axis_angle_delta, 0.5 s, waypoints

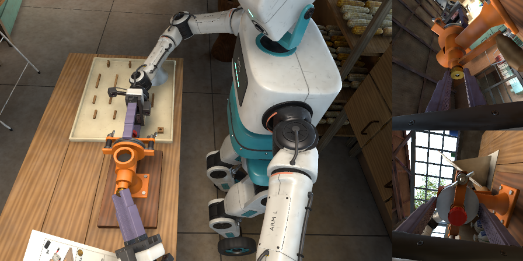R 444 134 159, 2 100 0, 0 0 -100, 88. L 447 291 160, 38 -87 32, 64 -1 -77, 27. Base. Camera 306 577 835, -6 -59 -80, -100 2 6

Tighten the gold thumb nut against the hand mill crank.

right position: 0.0 0.0 0.0; rotation: -0.83 -0.06 0.56 0.1; gripper: 7.8
left position: 0.0 -0.1 -0.1; rotation: 0.01 1.00 -0.04 6.3; gripper: 3.8
base: 0.0 0.0 0.0
